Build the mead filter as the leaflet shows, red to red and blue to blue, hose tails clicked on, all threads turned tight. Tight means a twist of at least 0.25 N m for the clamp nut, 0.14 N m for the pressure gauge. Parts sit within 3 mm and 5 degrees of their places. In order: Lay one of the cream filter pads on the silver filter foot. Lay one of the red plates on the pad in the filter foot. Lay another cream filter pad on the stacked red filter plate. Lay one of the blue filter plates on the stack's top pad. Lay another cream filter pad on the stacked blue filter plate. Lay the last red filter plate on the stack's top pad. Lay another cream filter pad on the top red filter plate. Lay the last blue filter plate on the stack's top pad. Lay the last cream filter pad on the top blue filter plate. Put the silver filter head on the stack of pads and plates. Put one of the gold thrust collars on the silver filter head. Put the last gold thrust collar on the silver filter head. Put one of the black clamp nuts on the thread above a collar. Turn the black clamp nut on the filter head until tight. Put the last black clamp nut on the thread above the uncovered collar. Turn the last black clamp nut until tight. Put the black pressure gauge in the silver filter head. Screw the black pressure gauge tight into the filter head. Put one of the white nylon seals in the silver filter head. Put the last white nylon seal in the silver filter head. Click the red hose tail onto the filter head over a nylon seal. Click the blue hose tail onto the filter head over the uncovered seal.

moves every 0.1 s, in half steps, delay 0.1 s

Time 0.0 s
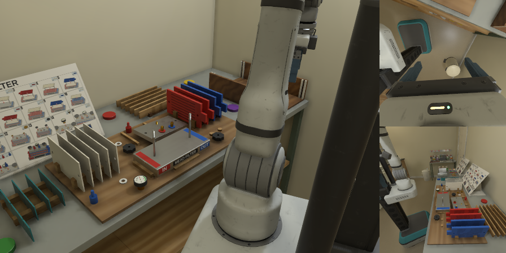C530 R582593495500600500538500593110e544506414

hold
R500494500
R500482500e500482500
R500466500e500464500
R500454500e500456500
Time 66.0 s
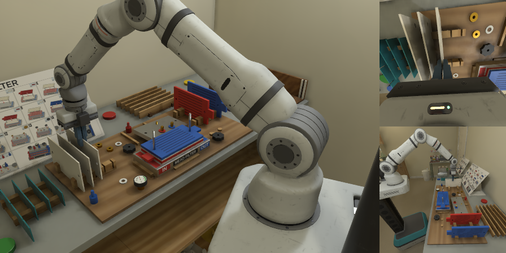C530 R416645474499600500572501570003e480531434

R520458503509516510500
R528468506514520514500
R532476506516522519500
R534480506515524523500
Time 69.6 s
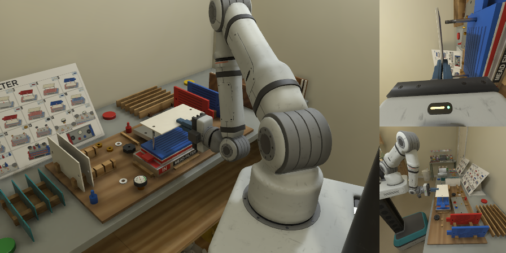C530 R493634493430504571502600497003e527543477

hold
hold
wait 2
R500502500
R497504501
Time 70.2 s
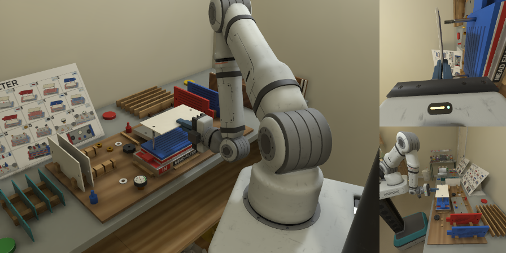C530 R493635493430504571502600497003e527543477

R497508501501500498500
R497514501
R500514500
R500512500
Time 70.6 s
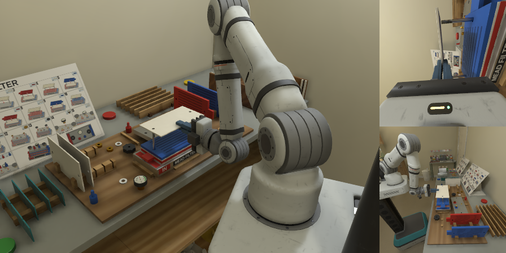C530 R492637493430504571503600497003e526545478

R500508500
R500506500
hold
R500500500
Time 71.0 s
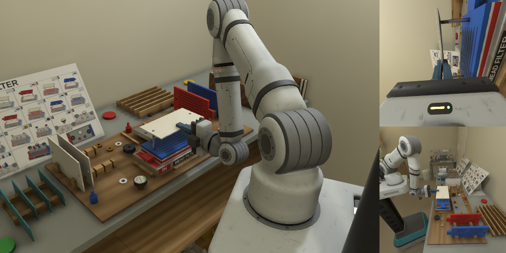C530 R492639493430504571503600497003e526547479

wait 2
R500506500498500499500
R500518500497500497500
R500536500494500493500
R500550500492500493500
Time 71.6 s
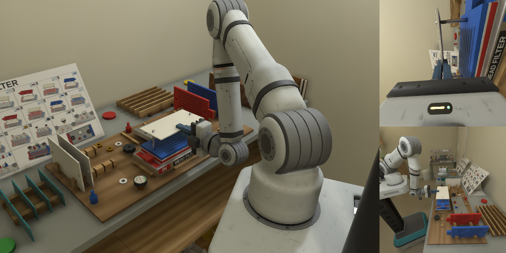C530 R492641493430506571504600496003e526548479

R500552500492500493500
R500542500494500493500
R498524499495500496500
R498512499497500497500
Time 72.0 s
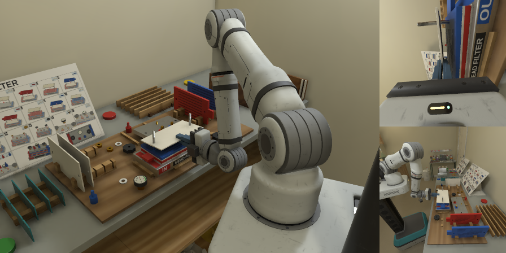C530 R492651493430513571509599490003e525555481

hold
hold
hold
R502500501500500500510
R502500501500500500508
